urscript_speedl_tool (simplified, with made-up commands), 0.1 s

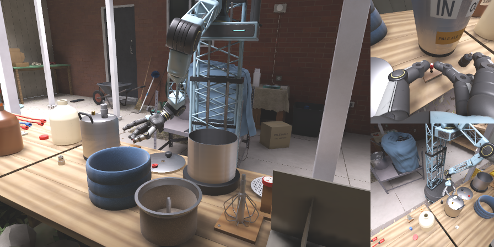R -248 439 1188, -73 49 -48, -55 -1 83, 8, tips 0 -18 175, 30 102 173, 0 13 177, -30 102 172. Camera 507, 0 29 96, 100 -1 0

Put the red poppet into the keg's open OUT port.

speedl(in_tool([0.000, 0.000, 0.000, 0.00, 0.00, 0.00]), a=5)
rq_move(255)
set_thumb([0.000, 0.011, 0.000])
set_index([0.000, -0.012, 0.007])
set_middle([0.000, 0.000, 0.000])
set_ring([0.000, -0.010, 0.008])
